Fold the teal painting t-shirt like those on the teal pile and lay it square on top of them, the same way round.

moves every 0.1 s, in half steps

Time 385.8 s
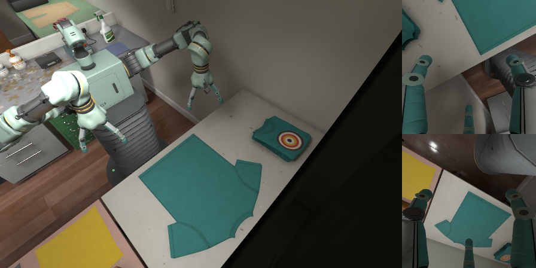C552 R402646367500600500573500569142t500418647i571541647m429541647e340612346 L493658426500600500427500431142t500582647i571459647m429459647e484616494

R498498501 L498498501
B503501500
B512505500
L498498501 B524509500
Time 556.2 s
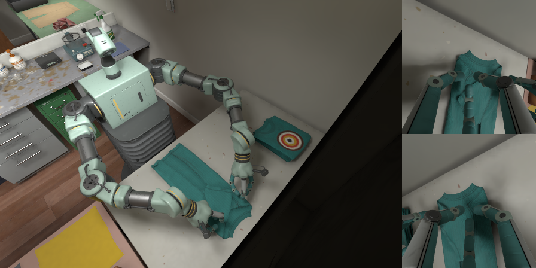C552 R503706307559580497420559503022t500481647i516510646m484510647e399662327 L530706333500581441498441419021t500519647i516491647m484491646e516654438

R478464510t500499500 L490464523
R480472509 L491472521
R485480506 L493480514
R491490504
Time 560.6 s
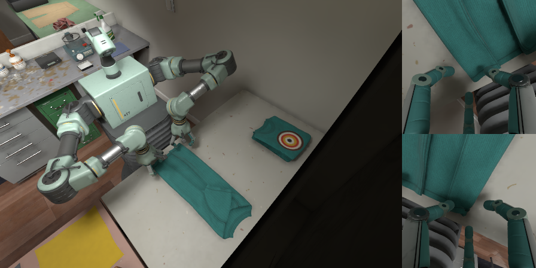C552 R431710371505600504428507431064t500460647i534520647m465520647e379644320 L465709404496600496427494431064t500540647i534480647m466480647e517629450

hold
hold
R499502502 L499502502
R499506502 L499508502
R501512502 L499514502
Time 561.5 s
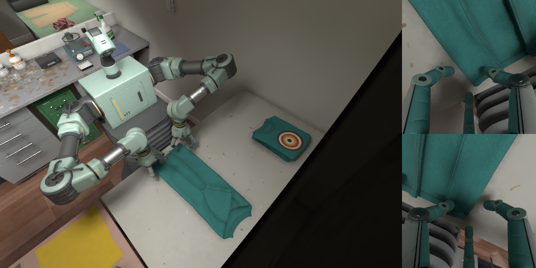C552 R432714371505600504428507431064t500460647i534520647m465520647e379647319 L464714403496600496427494431064t500540647i534480647m466480647e517632449

R501520502 L499520502
R501520502 L499520502
R501518502 L498518501
R499516502 L498516501
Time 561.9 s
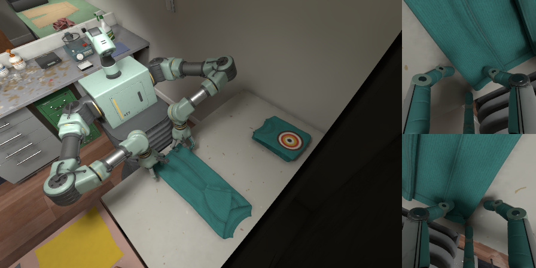C552 R432718371505600504428507431064t500460647i534520647m465520647e380649319 L464717403496600496427494431064t500540647i534480647m466480647e518635448

R498510501 L498514501
R498506501
hold
hold
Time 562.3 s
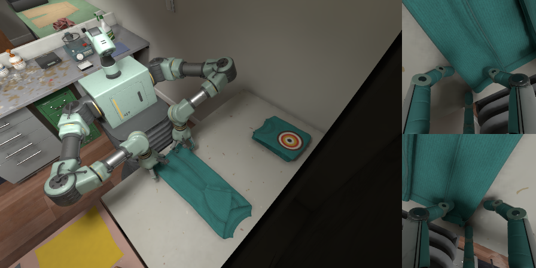C552 R432719371505600504428507431064t500460647i535520647m466519647e380650319 L464719403496600496427494431064t500540647i534480647m466480646e518636447

Rt500502500i497499500m503499500 Lt500497499i497502499m503502499
R501500502t500507499i491495498m509495498 Lt500493498i492505498m508505498
Rt500515496i482490494m518490494 Lt500486496i483509495m516509495
Rt500524492i472484488m528484488 Lt500479494i475514490m525514491
Rt500516495i482490493m518490493 L498498501t500475491i471516485m528516486
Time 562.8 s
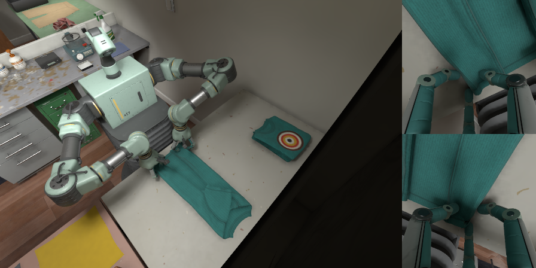C552 R432719371505600504428507431029t500474643i518511642m482510641e380651319 L464719403496600496427494431032t500527643i519489642m480488642e518636447

R499498504t500491504i511506505m489507505 L496498501498500501500t500484495i483510492m517510492
Rt500487506i517510509m483510509 Lt500495499i494504498m506504498
Lt500507504i508496506m492496506
R501498502502500499500t500498501i504502502m496502502 L498498501499500502500t500513506i517490509m484491509
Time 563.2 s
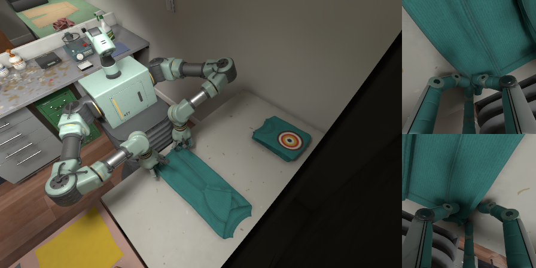C552 R432719371505600504428507431043t500470646i525515646m475515646e380651319 L464719403496600495427493432005t500515641i507496637m492496638e518636447

Rt500499501 Lt500514506i519489510m482489509
R501500502501500498500t500473500i499499500m501499500 Lt500507503i513493506m488493506
R501500504t500482500i499499500 L498498501t500536503i492505497m509505497
R501500504501500498500t500495499i497498500m503498500 L498498501498500501500t500521503i474515486m526515486
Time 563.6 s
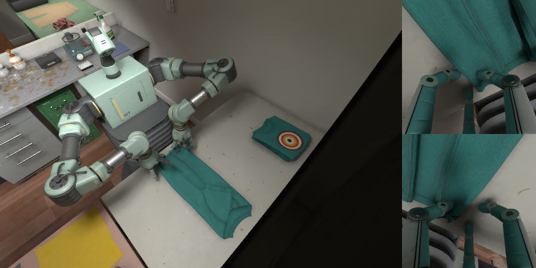C552 R432719371506600505428508431055t500453647i525515646m474515646e380651319 L464719403494600495428492432038t500531647i522488645m479488646e518637448

Rt500512499 L498500499t500511501i500499501m500500501
R501502502t500512500i496498500m503498500 L498500501499500502500t500488498i508495505
R501502502501500498500t500512500m503498500 L498500501t500486498m486492507
Rt500511500i496498500m504498500 L498500501499500502500t500485499i504498503m495497503
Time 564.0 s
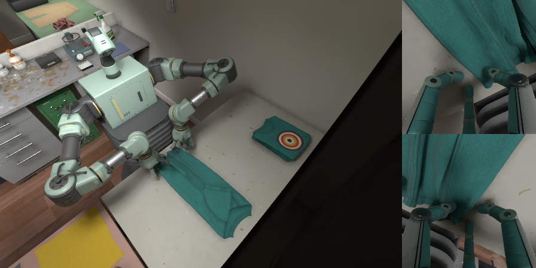C552 R432719372506600506428509432042t500465646i522513646m477514646e380651319 L464719403493600494428491432037t500538647i518489646m482490646e519637448

R501502504503500497500t500512500 Lt500487499
Rt500511500i496498500m503498500 L498500501497500503500t500487500i499501501m502501501
R501502502503500497500t500505500m503498500 Lt500496498i495503498m505503498
Rt500505500i497498500m503497500 L498502501497500503500t500490496i484510493m516510493
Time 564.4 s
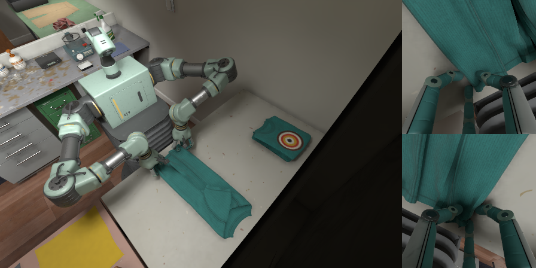C552 R433719372508599507428511432028t500478647i518511646m481512646e379652319 L464719403492599492428489432027t500523647i517490646m483490646e519638449

R499502502503500497500t500504500 L498502501t500480489i471517481m529517481
R499504502503500497500t500505500i497497501m503498501 L498500501497500503500t500472484i466520472m533519472
R499504504503500495500t500504500m503498501 L498498501497500503500t500479488i475514478m525514479
R499504502505500495500t500505500i497497501m503498501 L498498501495500503500
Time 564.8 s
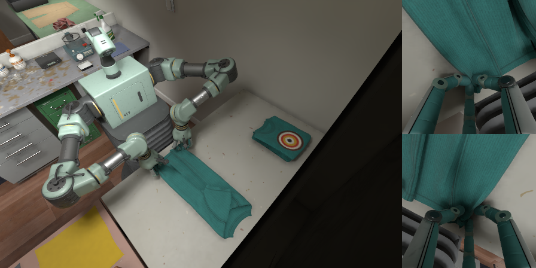C552 R433719372510599509428513432021t500482647i516509647m483510646e377653318 L463719402491599491428487432001t500514642i505498640m495498640e520639450

R501506504505500495500i497498500m504498500 L498498501495500505500
R501506502507500494500t500505500i496497500m504497500 L498500501495500505500t500480488i474514478m525513479
R501506502507500494500m504497500 L498500501495500505500
R499506502507500494500t500512494i486492492m514492492 L501500502493500506500i474514477
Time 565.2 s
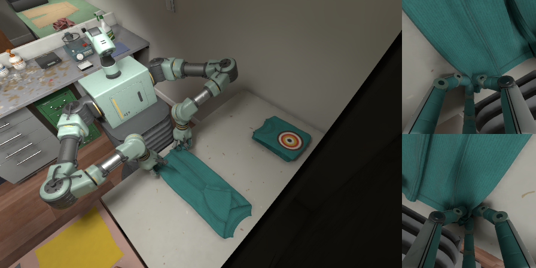C552 R433719372513598512429518432012t500487647i512507647m487507646e374654318 L463720402488599488428483432001t500515642i505498641m495498641e521640453

R499506502508500492500t500523486i473484480m527485481 L501498502492500508500t500479488m526514478
R499504502506500492500t500528481i469482473m531482473 L499498502492500508500
R497502503505500495500t500525484i473484477m526484478 Lt500479487
Rt500524485i474484478 Lt500478487i473515476m526514477
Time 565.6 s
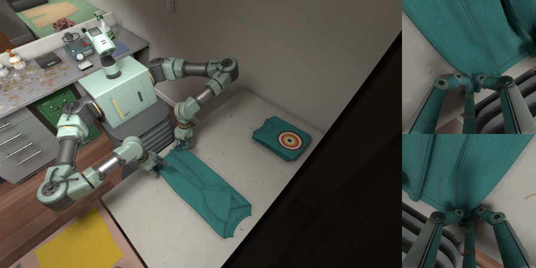C552 R433719372517597515430523433002t500490645i507505644m493506644e371656317 L463720402483597484429477433000t500514643i505498641m495499641e523643457

Rt500523485m524484479
Rt500527482i471482473m528482474
R499502502t500527481i470482472m529481473 Lm527514476
Rm529481472 Li473515475
L498500501
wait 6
R498496501 L498492501
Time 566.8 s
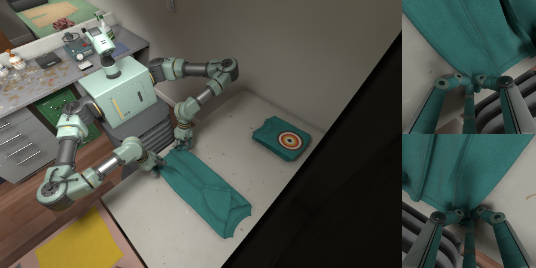C552 R433719372518597516430524433002t500490645i507505644m493506644e371657317 L463720402483597484429477433000t500514643i505498642m495498641e523643457

R498488501 L498486501
R498482501502500499500 L500478500
R499476502 L500474500499500502500
R500472500503500497500t500528481 L500470500497500503500
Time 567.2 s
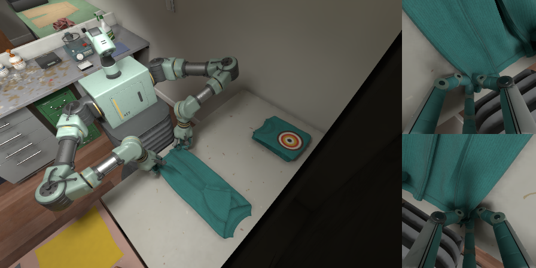C552 R433717372518597517430524433002t500490645i507505644m493506644e370656317 L463717402483597484429477433000t500514643i505498642m495498641e522641457

R502468499503500495500 L502468499495500503500
R503466497 L502466499495502503500
R503464497503500495500 L503464497495500503500
R503462497503504495500 L505464497497496505500
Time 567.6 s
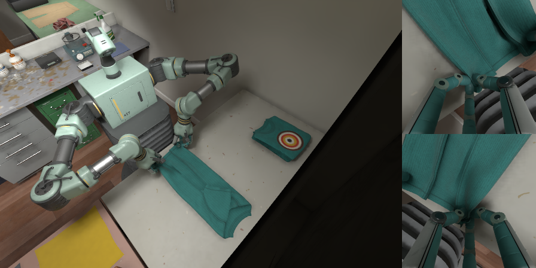C552 R434712372520596518430527434002t500491645i507505644m494506644e368653317 L463712401481596481430473434000t500514643i505498642m495498641e523639461

R505462495505508497500 L507464496497490505500
R507464494506516498500 L507464494498486507500e501484518
R507464494508520498500 L507464494498480507500
R509466494508522498500 L508466492500478508500
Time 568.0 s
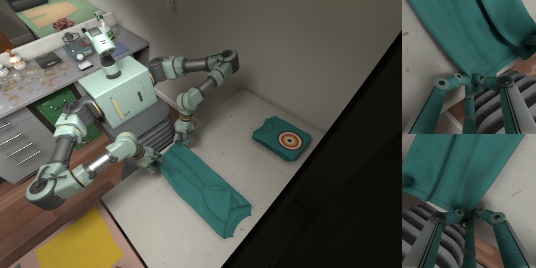C552 R435706371523595520426530440002t500491645i507505644m494506644e366651317 L465706400479595478436470430000t500514643i505498642m495498641e523636464

R506468492508522500500 L509468494500478508500
R508470492508520500500 L506470492500480508500
R506474492506518500500 L507472494500482506500
R507476494506516498500 L507476494500484506500
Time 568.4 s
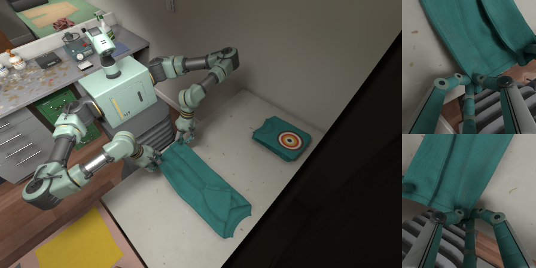C552 R437701369526594521419533451002t500491645i507505644m494506644e365650317 L466701399477594475446467422000t500514643i505498642m495499641e523635467

R505480495504514499500 L507480494499488504500
R503486497 L503488497501492504500
hold
L498496501500498500500
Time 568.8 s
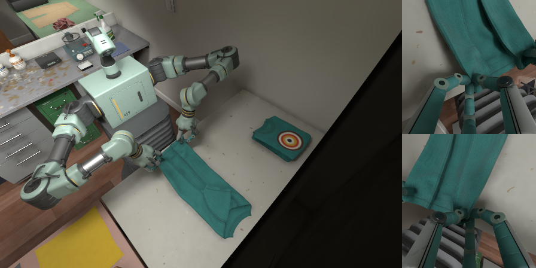C552 R438699368527594521417534457002t500491645i507505644m494506644e364649317 L467699398477594474452466419000t500515643i505498642m495499641e524635468

hold
R499498502500500500500
hold
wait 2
R501492498502506499500 L501492498501496502500
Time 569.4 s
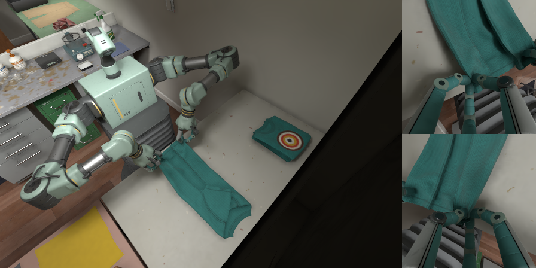C552 R438699368527594521417534457002t500491645i507505644m494506644e364649317 L467699398477594474452466419000t500515643i505498642m495499641e523635468

R505484495504510501500 L505484495501490504500
R510476491506516500500 L510476491500484506500
R512472489508518500500 L512474491500480508500
R513472488508520500500 L513472488500478508500
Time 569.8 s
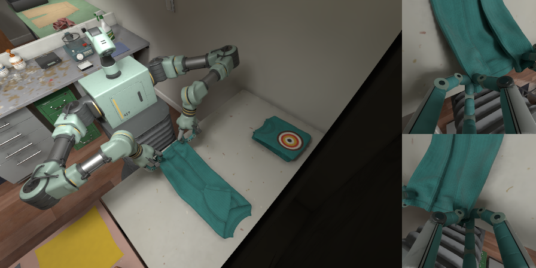C552 R439696367529593522414535464002t500491645i507505644m494506644e364649317 L469696396476593472459465416000t500515643i505498642m495499641e524634469

R515470486510522499500 L515472486501478510500
R516470483510524499500 L516468483501476510500t500477486
R518468481512526499500 L518468481501476510500
R519468478512528499500 L522466480501474512500
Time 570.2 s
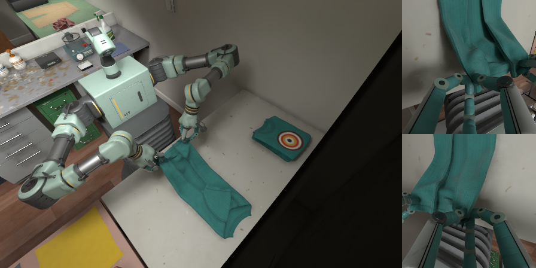C552 R442691364532592524410537478001t500491645i507505644m494506644e363648317 L472691393475592470473463411000t500514643i505499642m496498641e524634470

R522466475513528501500 L523466477501472512500
R524466473513530501500 L526466474500470515500i472515475
R528466472515530500500 L528466472500470515500
R529466470515530500500 L531468469500470516500
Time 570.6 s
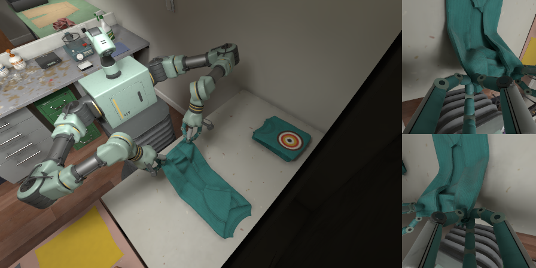C552 R447686359536590525407538497001t500491645i507505644m494506643e363647317 L476685388473590465492462408000t500515643i505499642m496499641e524634472

R531468469516530500500 L531468467502468516500
R533470467515532502500m528481473 L532470465504468514500
R536472466513534503500 L533472462505468513500
R538474463512534505500 L535472462505468511500
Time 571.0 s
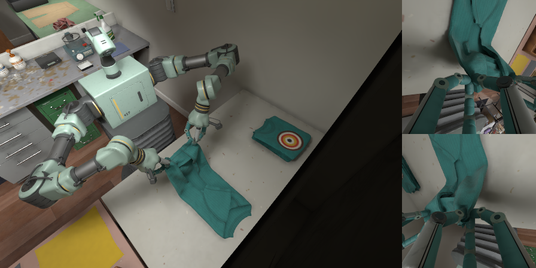C552 R453681354540588526408536518001t500491645i507505644m495506643e365647317 L482681382472588462512464407000t500515643i506499642m496499641e523633470

R537474461512534505500 L537474459507466511500
R537476461512534505500 L539476459507466511500
R539478461512534505500 L539480459507466511500
R539482461512532505500 L539482459505466511500
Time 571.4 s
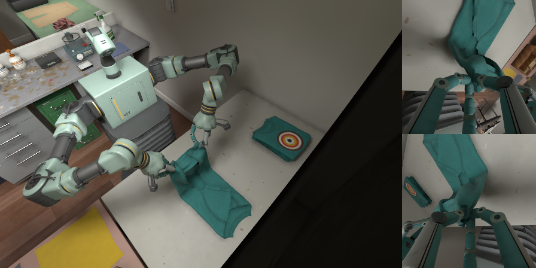C552 R460677347542587525413531539001t500491645i507505644m496506643e369645317 L489677375473588460533470411000t500515643i506499642m496499641e522632466

R539486461512532505500 L537484459505468511500e492494469
R539488461512532505500 L537488459505468511500e492494469
R537490461509532504500 L537490461505468511500e491496467
R538492463509530504500 L535492462505470511500e491500467
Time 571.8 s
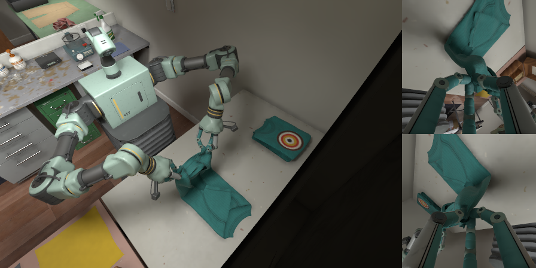C552 R467675340543587523421524556001t500491645i507505644m497507643e374644318 L495675368475587458551475418000t500515643i506499642m496499641e521631462

R534494464509528504500 L536494464504472509500i471514474
R535496466511528503500 L532496465503474510500
R531498467511526503500 L533498467503474510500
R529500470509524502500 L529498470503474510500
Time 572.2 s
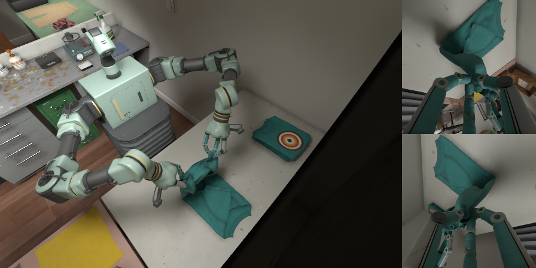C552 R473675333545587521431519570001t500491645i507504644m497507643e379644320 L502675361476587456565481427000t500515644i506499642m497499641e520631457

R528500472509522502500 L527500470502476508500
R524500475507522502500 L524502473502478508500
R523502477507520502500 L522502475502480506500
R520502480506518500500 L520502480502482508500
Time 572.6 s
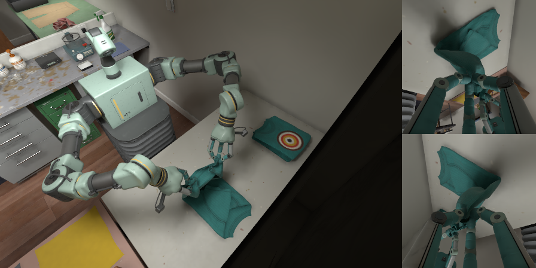C552 R478675328546587520440514579001t500491645i507504644m497507643e383644321 L507675356478586455575486436000t500515644i506499642m497499641e519632453

R518502483506516500500 L518500483502484506500
R512500489 L510500489
hold
hold
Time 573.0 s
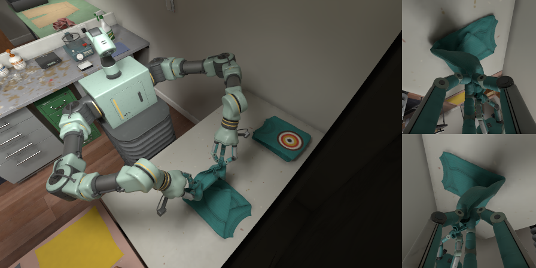C552 R481676326547586519446511583001t500491645i507504644m497507643e385644321 L509676353479586454580488441000t500515644i506499642m497499641e518632451

L499498502
hold
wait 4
R499498502500502500500
R503500497502506501500 L503498495501494502500
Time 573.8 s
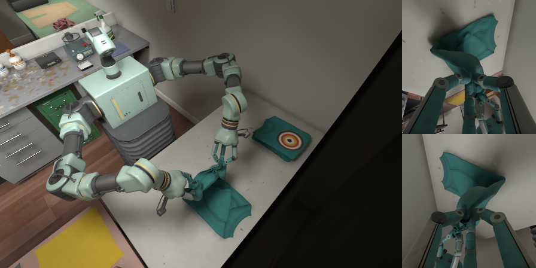C552 R481676326547586519446511583001t500491645i507504644m497507643e385644321 L509676353479586454580488441000t500515644i506499642m497499641e518632451

R510502489504510501500 L510500489501490504500
R516504483506514500500 L516504481502484508500
R520506480506516500500 L522506480502482508500
R523508477509520502500 L522508475502480508500
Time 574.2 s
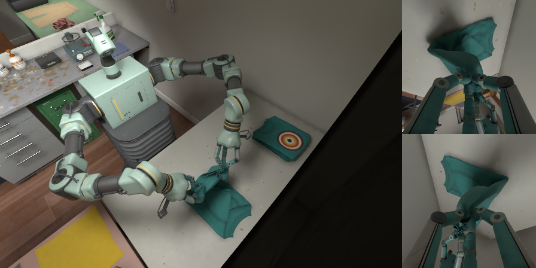C552 R483677323548586518452509587001t500491645i507504644m497507643e387645322 L512677351479586453585492447000t500515644i506499642m497499641e518633448

R524510475509522502500 L524508475502478508500
R526512474511524501500 L524512473503476510500
R526514474511526501500 L526514473503474510500
R528516472511528501500 L527518470501474512500
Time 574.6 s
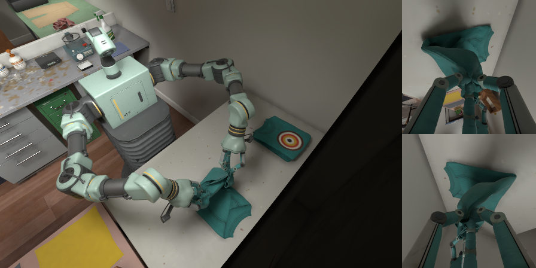C552 R488679318549585517464502593001t500491645i507504644m497507643e392646324 L516679346481586452591497459000t500515644i506499642m497499641e516635444

R528518472511528501500 L529518470501472512500
R529522470513530501500 L529522470501472512500
R528524472513530501500 L528524472501470512500
R528526472513530501500 L528526472501470512500
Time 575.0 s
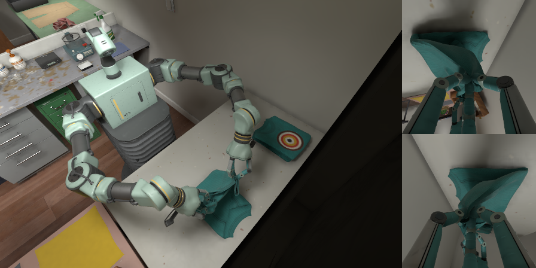C552 R493683313551585515481495598001t500491645i507504644m497507643e397648326 L522683340483585450597505474000t500515644i506499642m497499641e514639438

R526528474513530501500 L526526473502468514500
R524528475514530498500 L524528473502470514500
R522530475514532498500 L522532475500470515500
R519532478514530498500 L521532478499470513500
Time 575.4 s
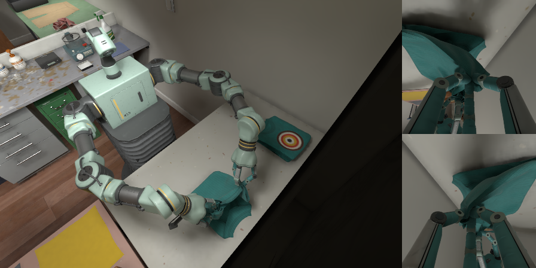C552 R498688308553584512498487599001t500491645i507504644m497507643e402651328 L527688335485584448599513492000t500515644i506499642m497499641e512643433

R518534481512530499500 L520532482499470513500
R516532483512528499500 L516530483499472513500
R515530486512526499500 L515530486499474513500
R513528488512524499500 L512530489499476513500
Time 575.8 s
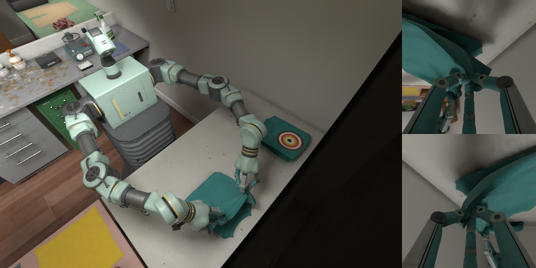C552 R502695304555583510515479597001t500491645i507504644m497507643e406655330 L530694331487583445597521509000t500515644i506499642m497499641e510647429

R510528491512522499500 L510528491499476513500
R507526494510522499500 L509526494501478510500
R505526495510520499500 L507524494500480508500
R503520497508518498500 L503522495500484508500
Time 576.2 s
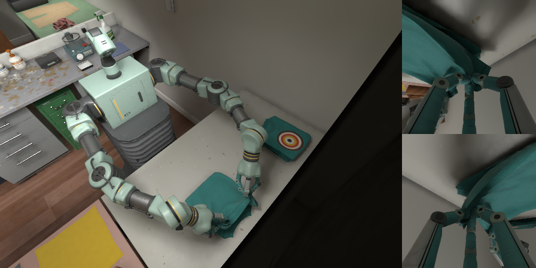C552 R504700302557582508527472592001t500491645i508504644m497507643e408658332 L533699329489582444594527521000t500515644i506499642m497499641e509651427

R501518498508514498500 L501518498498486507500
R500510500506510498500 L500510500499490504500
hold
hold
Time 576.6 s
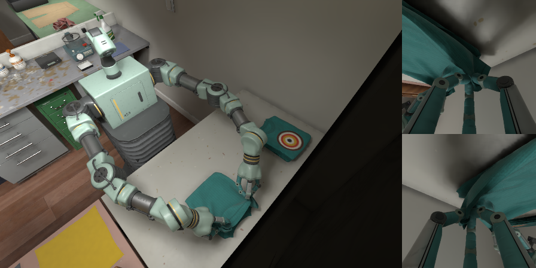C552 R505702301558581507533469589001t500491645i508504644m497507643e409659333 L534702328490581443591531527000t500515644i506499642m497499641e508653426

hold
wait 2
R495496505 L493496506
R494496508 L492496508
hold
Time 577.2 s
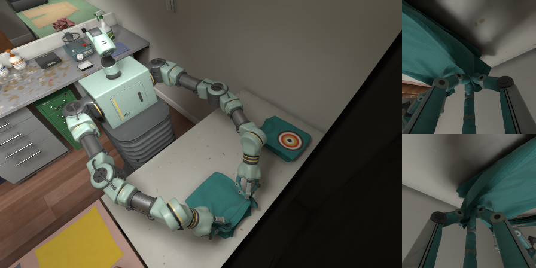C552 R505702302558581507533469589001t500491645i508504644m497507643e409660332 L533702329490581443591530527000t500515644i506499642m497499641e509652427

hold
L495496505501500502500
hold
hold
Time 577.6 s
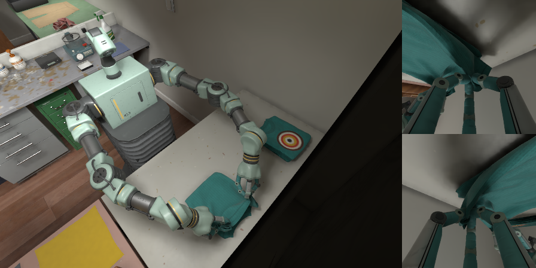C552 R504702302558581507533469589001t500491645i508504644m497507643e408660332 L533702329489581443591531528000t500515644i506499642m497499641e509652427

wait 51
L494498502496504499500
R495498505499498498500 L492498500494508500500
R495500505 L489500497492512500500
R497502505501498498500 L489500497490514501500
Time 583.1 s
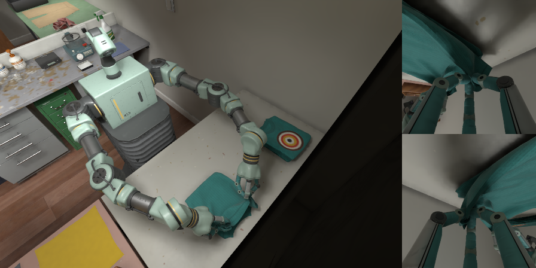C552 R504702302558581508532469589001t500491645i508504644m497507643e407660332 L532702328487580441592532523000t500515644i506499642m497499641e509653427

R497500505503498497500 L486500493488516501500
R498500507503496497500 L486500495486518502500
R498500507501496496500 L484502494486520502500
R498502507501496496500 L482502494486520502500
